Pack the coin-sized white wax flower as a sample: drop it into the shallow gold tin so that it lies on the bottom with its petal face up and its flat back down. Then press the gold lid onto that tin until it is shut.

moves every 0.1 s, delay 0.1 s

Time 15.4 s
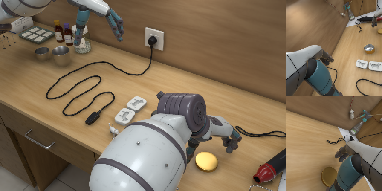C540 R548658377501600501593499537118t522489653i530629653m506628654e456606272 L463617462499600500403499476119t522514652i530370654m506370654e354620508

hold
hold
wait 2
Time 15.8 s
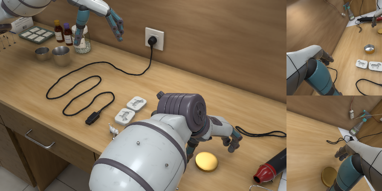C540 R548658377501600501593499537119t522487652i530629653m506630655e456606272 L463617462499600500403499476119t522514652i530370654m506370654e354620508

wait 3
R500503501t500506501i500494501m500499500
R500506502t500509501i500491501m500495500
R500509502t500512501i500489501m500492500
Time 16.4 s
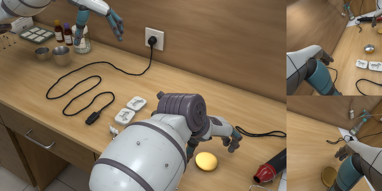C540 R548659377501600501593499537117t522490653i530625654m506630655e456606272 L463617462499600500403499476119t522514652i530370654m506370654e354620508

R501508501t499511500i500490500m500490500
R500508500t499511500i500490500m500489500
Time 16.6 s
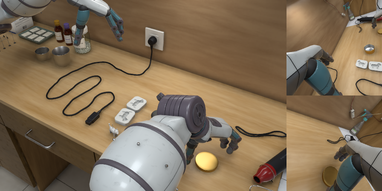C540 R548660377501600501593499537106t522496653i530620655m506625655e456607272 L463617462499600500403499476119t522514652i530370654m506370654e354620508

R500507500t500510500i500489500m500489500
R500507500i500494500m500489500
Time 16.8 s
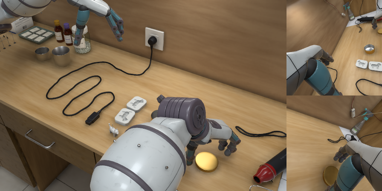C540 R548662377501600501593499537092t521503653i530613654m506619655e456607272 L463617462499600500403499476119t522514652i530370654m506370654e354620508

R500506500t500506500i500495500m500489500
R500505500t500504500i500496500m500495500
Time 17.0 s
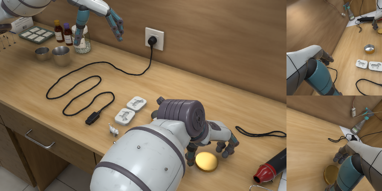C540 R548664377501600501593499537080t522508653i530607655m506611655e456608273 L463617462499600500403499476119t522514652i530370654m506370654e354620508

R500504500m500495500
R500504500t500503500i500497500m500499500
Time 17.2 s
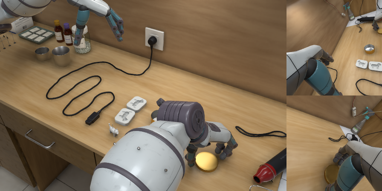C540 R548665377501600501593499537073t521512653i530604655m506606655e456609273 L463617462499600500403499476119t522514652i530370654m506370654e354620508

R500504500t499500500i500499500m500499500
R500503500t499500500m500499500
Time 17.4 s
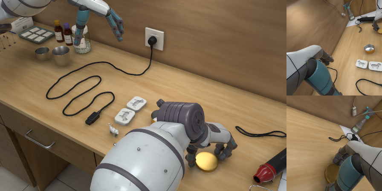C540 R548665377501600501593499537071t522512653i530603655m506604655e456609273 L463617462499600500403499476119t522514652i530370654m506370654e354620508

R500502500t500499500
hold
R500503500
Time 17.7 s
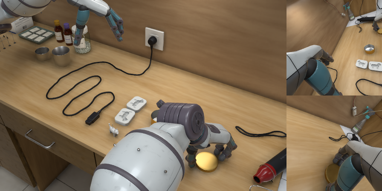C540 R549666377501600501593499537070t521513653i530603655m506604655e456609273 L463616462499600500403499476119t522514652i530370654m506370654e354620508

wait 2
Rt500503500i500496500m500496500
Rt500505500i500495500m500495500
R499504500i500495500m500495500
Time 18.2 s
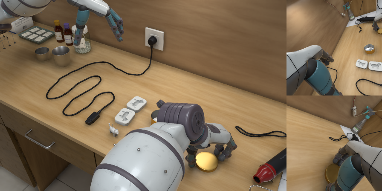C540 R549666377501600501593499537068t521513653i530601655m506602655e456609273 L463617462499600500403499476119t522514652i530370654m506370654e354620508

R500505500t500505500i500495500m500495500
Ri500495500m500495500
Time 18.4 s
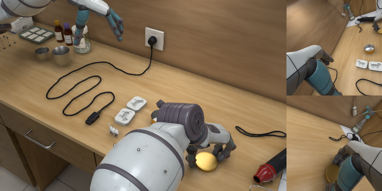C540 R548666377501600501593499537063t521514653i530596655m506599655e456609273 L463616462499600500403499476119t522514652i530370654m506370654e354620508

Rt501505500i500495500m500495500
Rt501500500i500501500m500495500
Rt501503500i500499500m500499500
Rt501506500i500498500
hold
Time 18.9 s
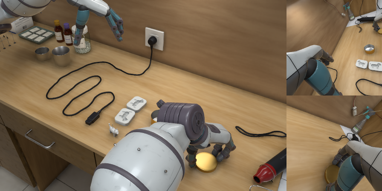C540 R548666377501600501593499538062t521514653i530595655m506597655e456609273 L463616462499600500403499476119t522514652i530370654m506370654e354620508

Rt501507500i500497500
Rm500499500
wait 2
R500501499500500501500
R500497499500500502500
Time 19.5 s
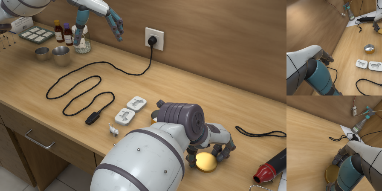C540 R548666377501600501593499538061t521514653i530595655m506597655e456609273 L463616462499600500403499476119t522514652i530370654m506370654e354620508

R501490500500500502500
R501482501501500502500t500505499i500496499m500497499
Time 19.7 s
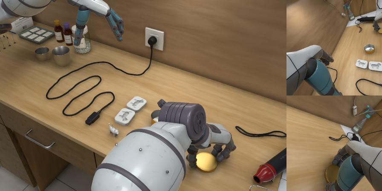C540 R548665377499600501593501538060t521515653i530595655m506597655e456609273 L463617462499600500403499476119t522514652i530370654m506370654e354620508

R500476500501500502500
R499473501500500503500
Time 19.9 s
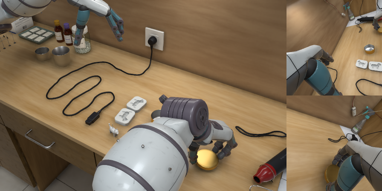C540 R548660377497600502593502537060t521515653i530594654m506597654e457606273 L463617462499600500403499476119t522514652i530370654m506370654e354620508

R495472508500500503500
R489474516501500503500
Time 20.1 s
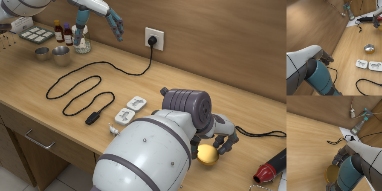C540 R548655377495600502593504537060t521515653i530594654m506596654e457604273 L463616462499600500403499476119t522514652i530370654m506370654e354620508

R481483526501500503500
R474493533500500503500
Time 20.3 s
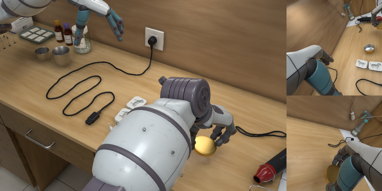C540 R545650381494600503593505537060t521515653i530594654m506596654e458602274 L463617462499600500403499476119t522514652i530370654m506370654e354620508

R469500540500500503500
R468500544500500503500
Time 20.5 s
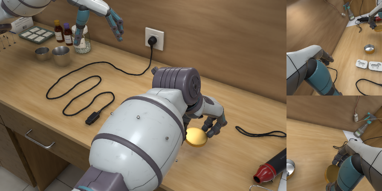C540 R537649391491600503592507537060t521515653i530594654m506596654e459602280 L463617462499600500403499476119t522514652i530370654m506370654e354620508

R466501545500500503500
R467500544500500503500
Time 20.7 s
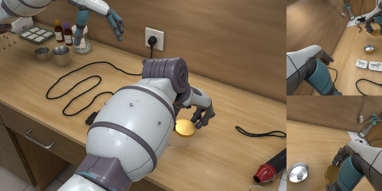C540 R530650401489599503592509537060t521515653i530594654m506596654e460602286 L463617462499600500403499476119t522514652i530370654m506370654e354620508

R470500539501500503500
R476500532501500503500
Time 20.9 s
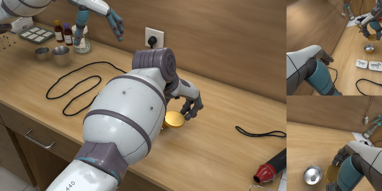C540 R524649409487599503592511537060t521515653i530594654m506596654e461603291 L463617462499600500403499476119t522514652i530370654m506370654e354620508

R483501523e500505518
R488500516501500502500
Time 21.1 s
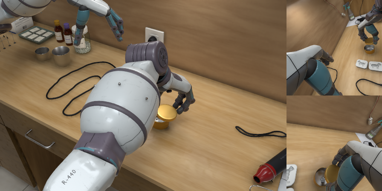C540 R520650415486599504592512537060t521515653i530594654m506596654e461604295 L463617462499600500403499476119t522514652i530370654m506370654e354620508

R494500508501500502500t499506500m500498500
hold
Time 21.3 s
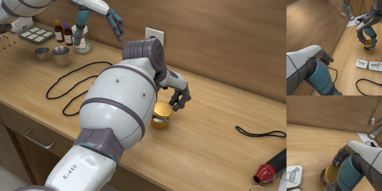C540 R518650417484599504592513537060t521515653i530594654m506597654e461604297 L463617462499600500403499476119t522514652i530370654m506370654e354620508

hold
hold
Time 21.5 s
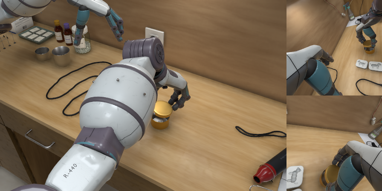C540 R518650417484599504592513537060t520515653i530594654m506597655e461604297 L463617462499600500403499476119t522514652i530370654m506370654e354620508

R500505500
R500510501
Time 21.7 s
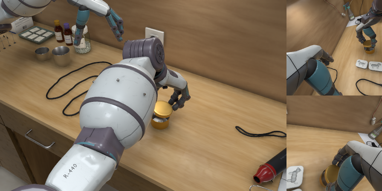C540 R518650417484599504592513537060t520515653i530594654m506597655e460605297 L463617462499600500403499476119t522514652i530370654m506370654e354620508

R499513502
R499512501
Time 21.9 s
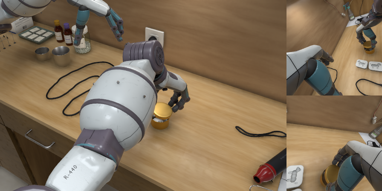C540 R518652417484599504592513537060t520515653i530594654m506597655e460605297 L463617462499600500403499476119t522514652i530370654m506370654e354620508

R499510500
R500507500
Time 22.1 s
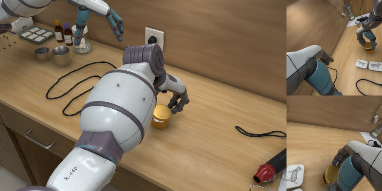C540 R518655417484599504592513537060t520515653i530594654m506597655e460607297 L463617462499600500403499476119t522514652i530370654m506370654e354620508

R499504500
R497502500
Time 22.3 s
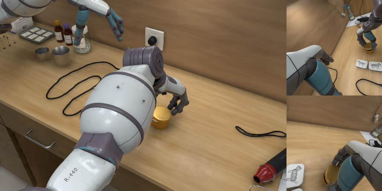C540 R518656417484599505592513537060t520515653i530594654m506597655e460607297 L463617462499600500403499476119t522514652i530370654m506370654e354620508

R496500501
R496500501500500499500
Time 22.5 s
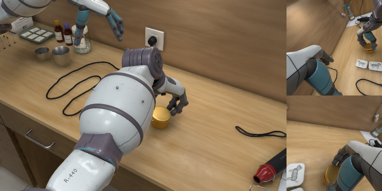C540 R517656418484599505592513537060t520515653i530594654m506597655e460607297 L463617462499600500403499476119t522514652i530370654m506370654e354620508

R497500501499500497500
R497502500499500495500
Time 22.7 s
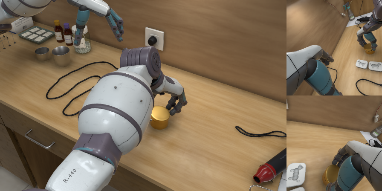C540 R516656418485599504592512537060t520515653i530594654m506597655e460607297 L463617462499600500403499476119t522514652i530370654m506370654e354620508

R497502501498500493500
R497503501498500491500
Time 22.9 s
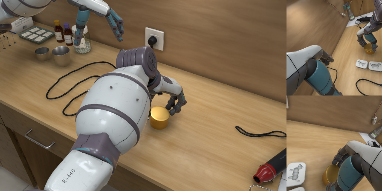C540 R516657418489599503592509537060t520515653i530594654m506597655e460608296 L463617462499600500403499476119t522514652i530370654m506370654e354620508

R497503501498500491500
R497504500498500493500
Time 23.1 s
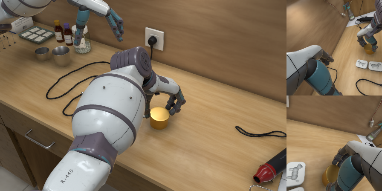C540 R516657418496600502593503537060t520515653i530594654m506597655e460608296 L463617462499600500403499476119t522514652i530370654m506370654e354620508

R499503500499500496500
R500503501
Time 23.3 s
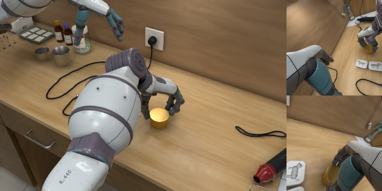C540 R516658418501600501593499537060t520515653i530594654m506597655e459608295 L463617462499600500403499476119t522514652i530370654m506370654e354620508

R500502500
hold
